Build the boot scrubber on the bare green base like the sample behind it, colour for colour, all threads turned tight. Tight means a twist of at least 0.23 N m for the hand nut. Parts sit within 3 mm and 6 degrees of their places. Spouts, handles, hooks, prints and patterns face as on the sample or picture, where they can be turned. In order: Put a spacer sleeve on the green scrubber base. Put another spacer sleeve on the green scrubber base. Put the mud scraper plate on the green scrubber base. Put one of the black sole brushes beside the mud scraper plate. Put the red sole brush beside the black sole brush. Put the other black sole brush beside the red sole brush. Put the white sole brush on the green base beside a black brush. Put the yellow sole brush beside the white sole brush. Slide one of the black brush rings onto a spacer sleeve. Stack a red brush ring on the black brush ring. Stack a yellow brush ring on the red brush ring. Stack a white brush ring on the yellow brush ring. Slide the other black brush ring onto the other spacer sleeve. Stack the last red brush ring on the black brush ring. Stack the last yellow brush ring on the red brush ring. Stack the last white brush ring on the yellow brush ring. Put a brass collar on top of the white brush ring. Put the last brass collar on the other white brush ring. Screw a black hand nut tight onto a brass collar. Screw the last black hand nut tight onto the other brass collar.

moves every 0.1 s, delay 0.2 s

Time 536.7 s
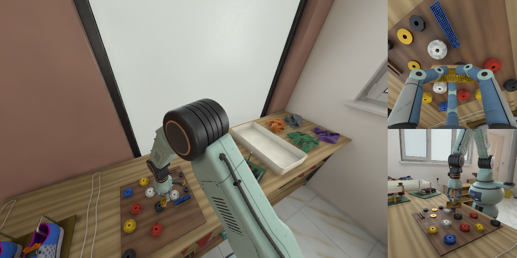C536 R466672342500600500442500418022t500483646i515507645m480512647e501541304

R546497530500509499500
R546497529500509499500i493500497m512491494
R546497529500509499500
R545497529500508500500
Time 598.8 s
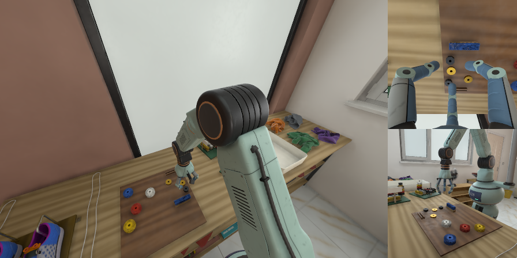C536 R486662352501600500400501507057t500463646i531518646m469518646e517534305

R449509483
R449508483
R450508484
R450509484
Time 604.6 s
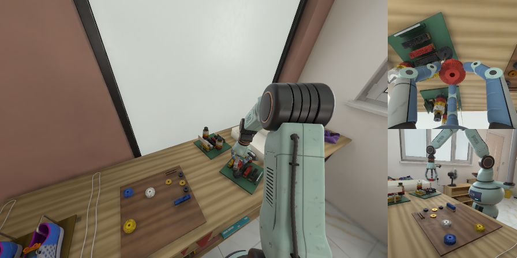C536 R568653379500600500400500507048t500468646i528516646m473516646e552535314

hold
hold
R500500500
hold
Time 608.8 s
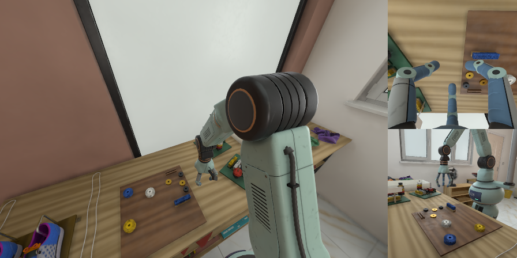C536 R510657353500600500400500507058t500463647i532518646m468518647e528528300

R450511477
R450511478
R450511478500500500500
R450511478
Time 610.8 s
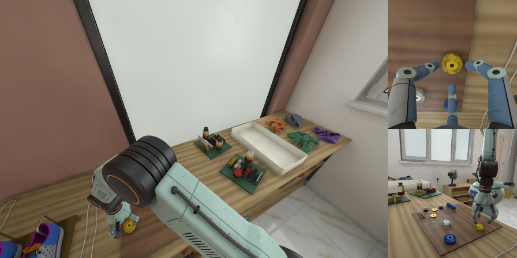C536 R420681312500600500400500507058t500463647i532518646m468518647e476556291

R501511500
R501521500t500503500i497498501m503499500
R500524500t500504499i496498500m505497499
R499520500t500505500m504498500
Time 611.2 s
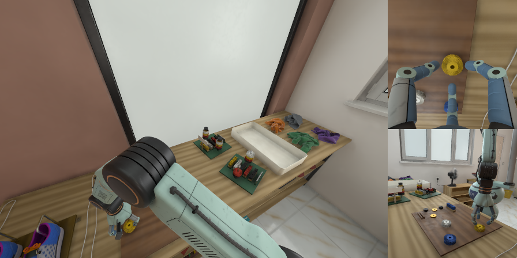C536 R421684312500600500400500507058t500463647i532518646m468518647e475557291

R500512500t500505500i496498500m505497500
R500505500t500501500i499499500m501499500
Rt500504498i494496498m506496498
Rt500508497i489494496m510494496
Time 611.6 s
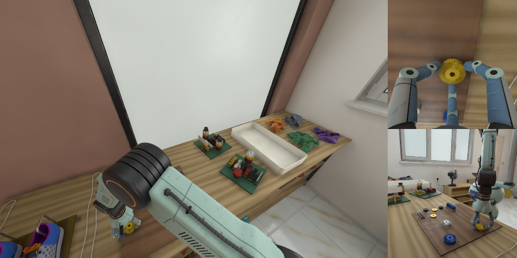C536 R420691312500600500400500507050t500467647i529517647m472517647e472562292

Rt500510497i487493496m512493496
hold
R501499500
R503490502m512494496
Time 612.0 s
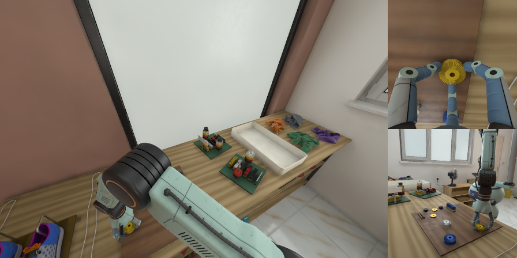C536 R420691312500600500400500507048t500468646i528516646m473516646e472562292

R507481504
R522477510
R536476516
R545480521
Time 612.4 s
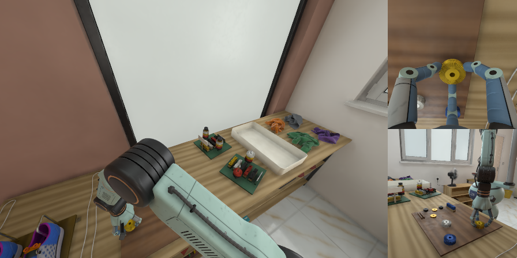C536 R423686313500600500400500507048t500468646i528516646m473516646e475559292

R547485522
R548487522
R549488522
R549489522
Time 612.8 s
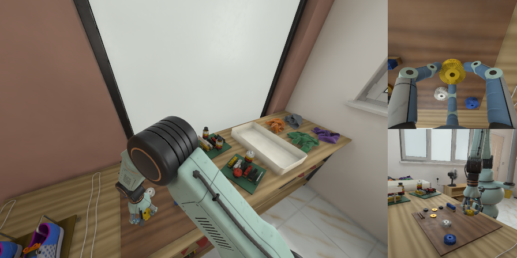C536 R443678322499600500400499507048t500468646i528516646m473516646e487547296

R548489523
R548489523
R549489522
R549490522
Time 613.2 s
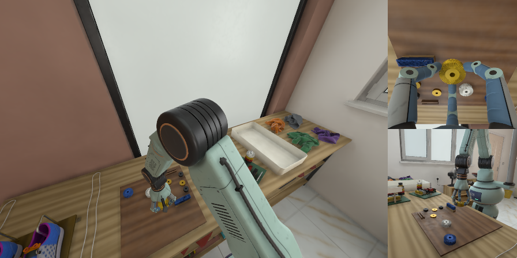C536 R464673332499600500400500507048t500468646i528516646m473516646e500539300

R549490522
R548489522
R548489523500500500500
R549489523
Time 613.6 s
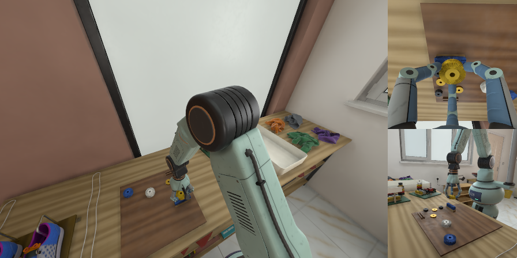C536 R486668341500600500400500507048t500468646i528516646m473516646e513534303

R549490522
R548490522
R548489523
R548489523
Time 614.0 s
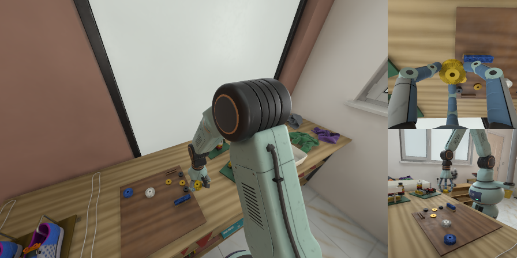C536 R507664351499600500400499506048t500468646i528516646m473516646e524531304

R549490523i489492496m513494496
R549490523
R549490523
R549489523
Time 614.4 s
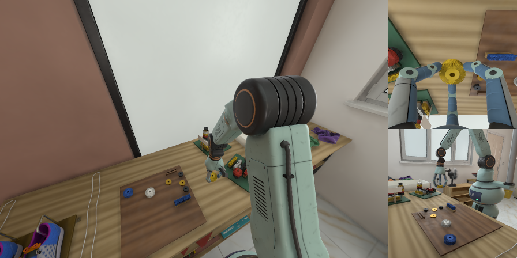C536 R529659361499600500400499506048t500468646i528516646m473516646e534530306

R549490523
R549491523
R548492523
R546494521
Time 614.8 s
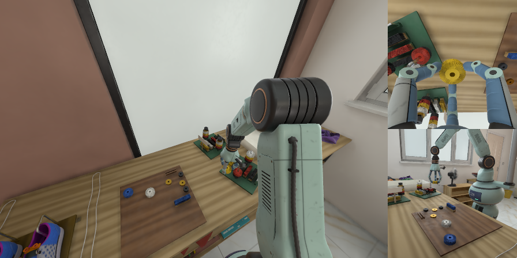C536 R550654371500600500400500507048t500468646i528516646m473516646e544531309

R542498519
R528507513
R512514506500500500500
R503510502
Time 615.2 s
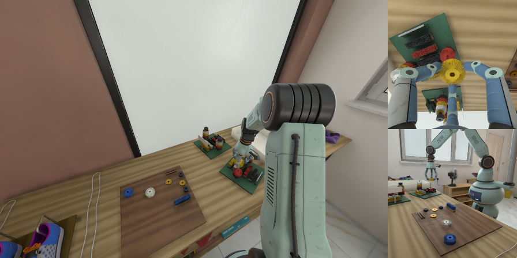C536 R569653380500600500400500507048t500468646i528516646m473516646e552535314

R500503500
hold
hold
hold
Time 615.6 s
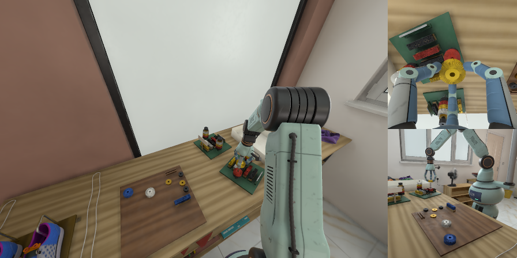C536 R571656380500600500400500507048t500468646i528516646m473516646e554538317

R499501500
R499502500i488494496m511493496
R500505500
R500508500
R500512500
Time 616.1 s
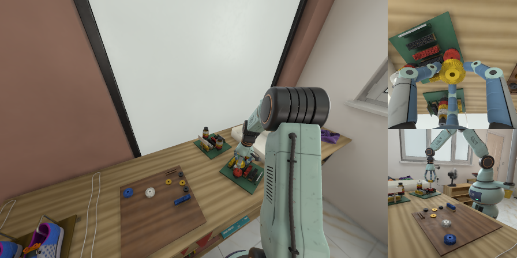C536 R571657380500600500400500507048t500468646i528516646m473516646e554538317

R500516500
R500524500
R500529499
R500526500
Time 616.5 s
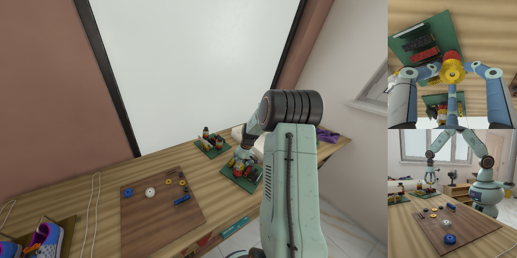C536 R571663381500600500400500507048t500468646i528516646m473515646e555540320

R500517500
R500508500
hold
R500500500
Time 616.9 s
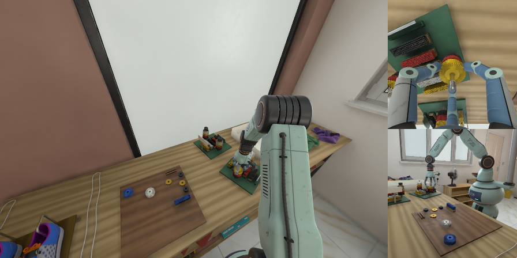C536 R571672380500600500400500507048t500468646i528516646m473515646e556545325

hold
Rt500507498i491495497m509496497
Rt500502499i497498499m503498499
R500499500t500499500i501501500m499500500
R500498500t500497500i503502500m497501500
R500496500t500497500
R500488500m498501500
R499478500m498501500
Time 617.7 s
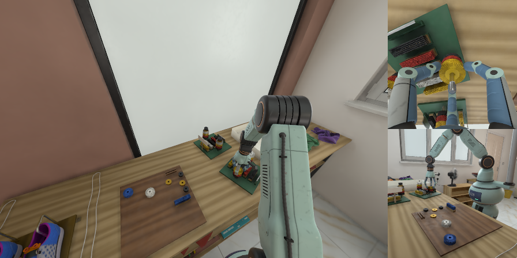C536 R571672380500600500400500507052t500466646i529517646m471516646e556545325

R494466499i501500500m499501500
R486459497t500499500m499501500
R473461495
R462471493
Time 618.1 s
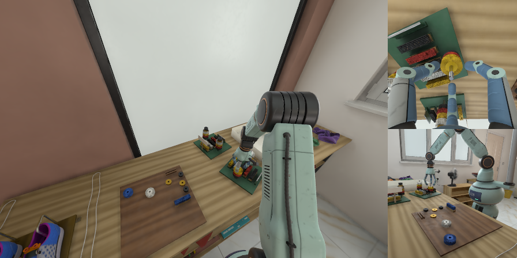C536 R570663380500600500400500507056t500464646i531518646m469517646e554540320

R454484491
R450496490
R449506490
R449510491500500500500
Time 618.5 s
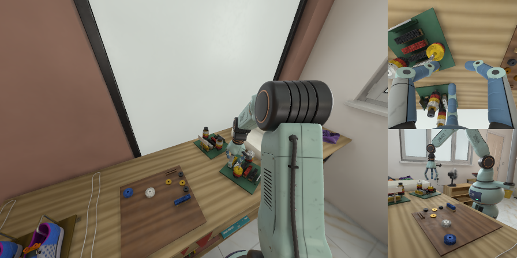C536 R554650377500600500400500507057t500463646i531518646m468518646e546532311

R448513490
R448513490
R449512490
R449512490
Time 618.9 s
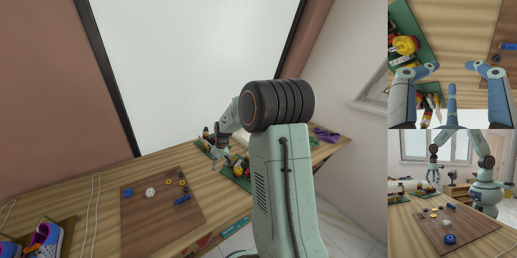C536 R532654373501600500400501507057t500463646i531518646m468518646e537532310

R448512490
R449512490
R450512491
R449512490
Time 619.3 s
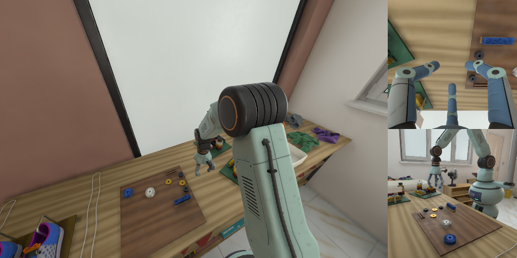C536 R509659369501600500400501507057t500463646i531518646m468518646e527535311

R448512490
R449513490
R450512491
R449512490
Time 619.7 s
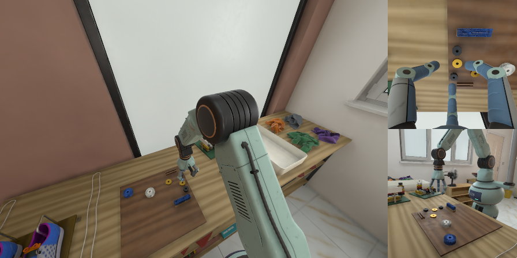C536 R487664364500600500400500507057t500463646i531518646m468518646e515539312

R448512490
R449512490500500500500
R449513490
R451513491
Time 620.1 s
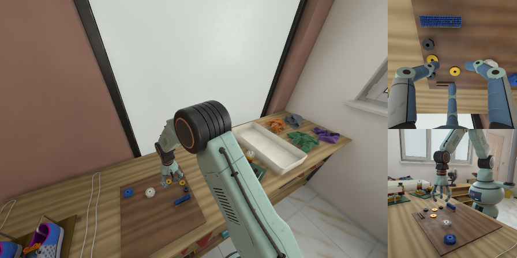C536 R465670360500600500400500507057t500463646i531518646m468518646e503546312

R452514491
R456514491
R471514494
R486514497
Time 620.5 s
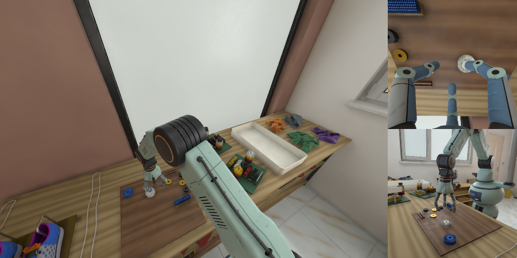C536 R443675356501600500400501507057t500463646i531518646m468518646e490556312

R495509500
R499503500
hold
hold
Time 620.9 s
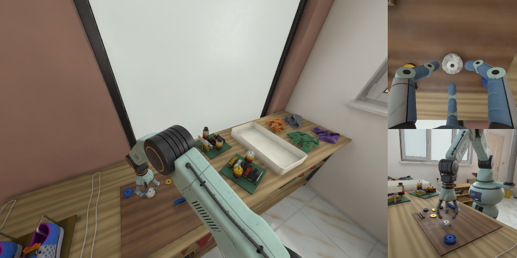C536 R434681354500600500400501507057t500463646i531518646m468518646e485563312

hold
R500511500
R500521500t500503500i498499500m502499500
R500524500i496498499m504498499
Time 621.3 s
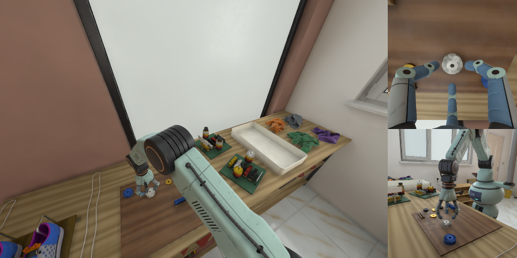C536 R434681354500600500400500507057t500463646i531518646m468518646e485563312

R501520500t500504500i497498500m504498500
R501513500t500504500i497498500m504498500
R500505500t500504501i497498501m503498501
R500501500t500501500i498499500m502499500
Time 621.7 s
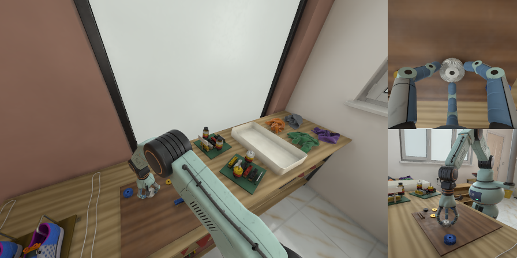C536 R434690354500600500400500507051t500466646i529517646m471516646e483568314

Rt500505499i493496498m507496498
Rt500509496i488493495m512493495
hold
R500499500
R503490501
R508481502t500508498
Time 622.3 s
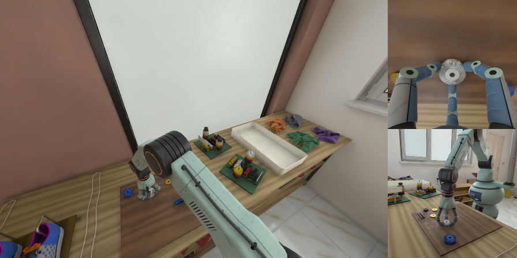C536 R434691354500600500400500507047t500468646i527516646m473516646e483569314

R523476504
R537476507
R547478509
R550482510
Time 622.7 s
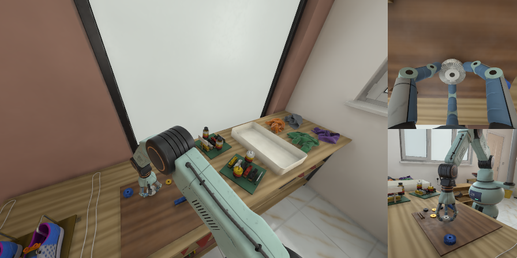C536 R439684355500600500400500507047t500468646i527515646m473515646e487563313

R552485510
R552487510
R552487510
R551487510
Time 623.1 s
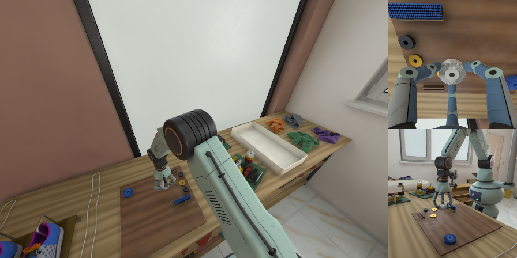C536 R460676359500600500400500507047t500468646i527515646m473515646e499551314

R551488510
R551488510
R553487510
R553487510500500500500
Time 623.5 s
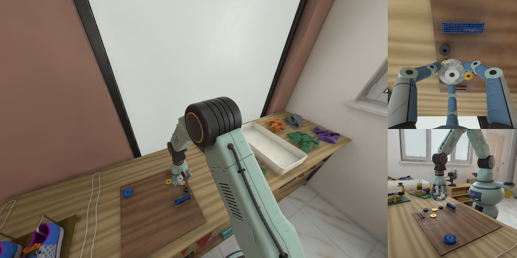C536 R483671364500600500400500507047t500468646i527515646m473515646e512543315

R551488510
R552488511
R551488510
R552488510
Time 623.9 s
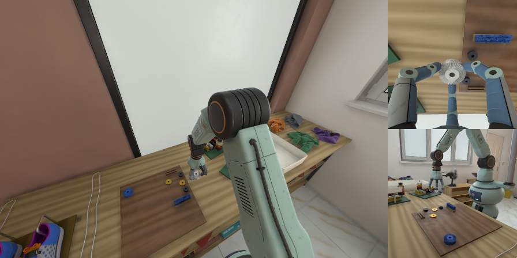C536 R506665368499600500400499506047t500468646i527515646m473515646e525538314

R551488510
R552487511
R552487510
R551488510
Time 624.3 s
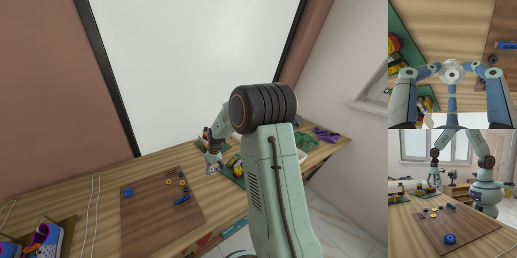C536 R529660372499600500400499506047t500468646i527515646m473515646e536535313

R552489510
R552490511
R550493510
R545497508
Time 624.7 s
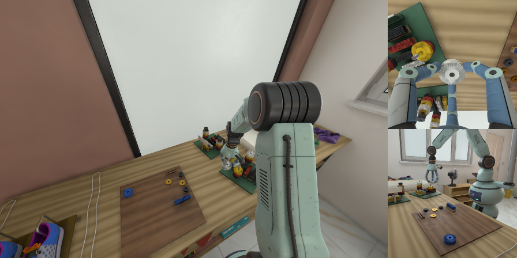C536 R552654377500600500400500506047t500468646i527515646m473515646e546534313

R530506506
R513513503
R502510501
R499503500500500500500
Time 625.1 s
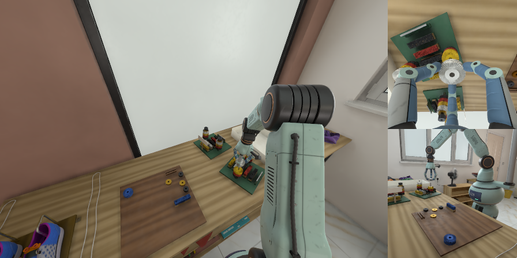C536 R570654380500600500400500506047t500468646i527515646m473515646e554536315

hold
hold
R500500500
hold
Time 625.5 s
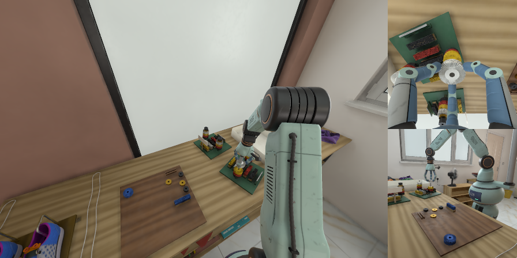C536 R571656380500600500400500506047t500468646i527515646m473515646e554538317

hold
R500501500
R499503500
R499506500
R500509499
R500515499
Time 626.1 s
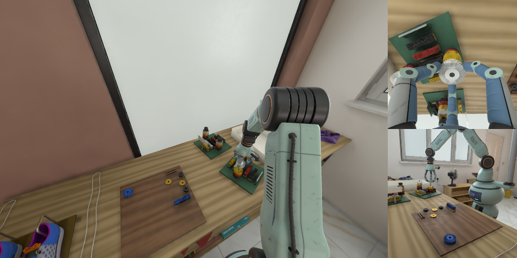C536 R571657380500600500400500506047t500468646i527515646m473515646e554538317

R500520500
R500522500
R500519500
R500511500
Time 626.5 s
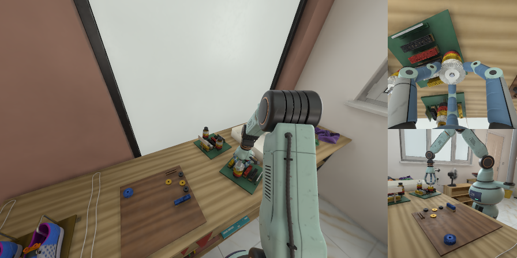C536 R571664380500600500400500506047t500468646i527515646m473515646e555541320

hold
hold
Ri489495497
Rt500500501i496499500m503499500
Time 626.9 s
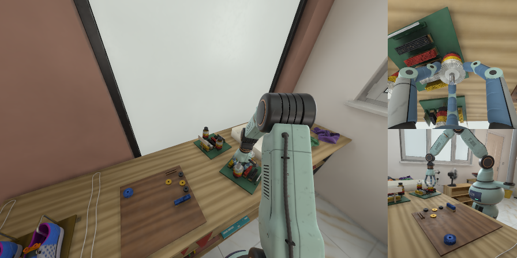C536 R571668380500600500400500506047t500468646i527515646m473515646e555543323

Rt500482505i512508505m488508505
Rt500465504i530518504m469518504
Rt500457500i537521501m463522501
Rt500468496i529516497m471516497
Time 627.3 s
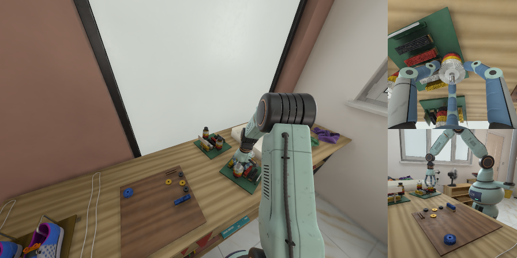C536 R571668380500600500400500506062t500458650i532519649m468519649e555543323

Rt500483496i519511496m481511496
Rt500494498i510506497m490506497
Rt500497499m495503498
hold
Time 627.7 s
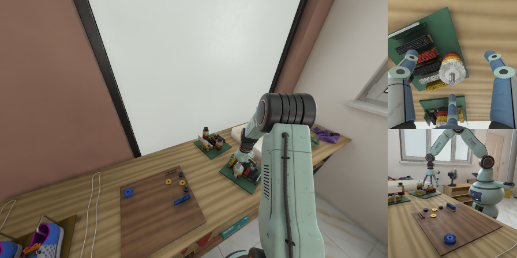C536 R571668380500600500400500506142t500420647i568539648m432539648e555543323

R500498500t500505500i495497500m505497500
R499489500t500513500i490494500m510494500
R498479500m510494500
R493472499500499500500t500509499i491495499m509495499
